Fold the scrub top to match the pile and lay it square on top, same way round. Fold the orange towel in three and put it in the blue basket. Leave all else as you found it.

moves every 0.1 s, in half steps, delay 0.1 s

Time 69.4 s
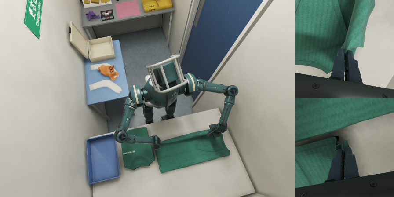C567 R507868284501600500479500598005e442775288 L632848303500600501478499598004e654769370

R502506486 L511522447
R502508486 L510530449
R503510488 L511534451
R501510488 L509540457
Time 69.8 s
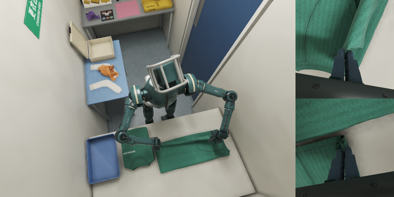C567 R507869281500600500479500598005e443774288 L635852292500600501478499598004e651772360

R502512490 L509544461
R503514492 L507550471
R502516495 L505552476
R500518496 L503556483
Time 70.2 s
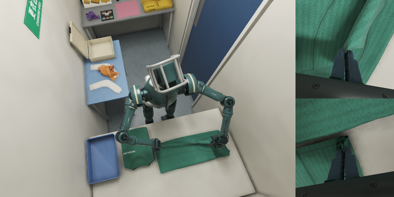C567 R508871279500600500479500598005e445776288 L637861283500600501478499598004e647777351

R498518496 L503554488e481522478
L502536495
R500504500
hold
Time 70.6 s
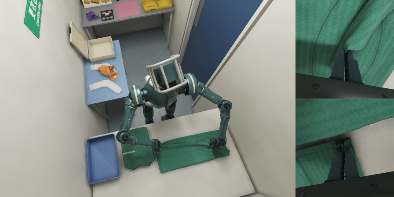C567 R508874278500600500479500598005e445778288 L637872281500600500478499598004e643782347

hold
hold
hold
R499500498
R501502493 L501502497
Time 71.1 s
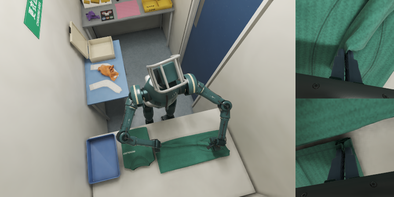C567 R508874278501600500479500598005e446778288 L637872281500600500478500598004e643782347

R504504485 L502506495
R505506481 L501508493
R505506481 L500506496
R503504488 L501504497
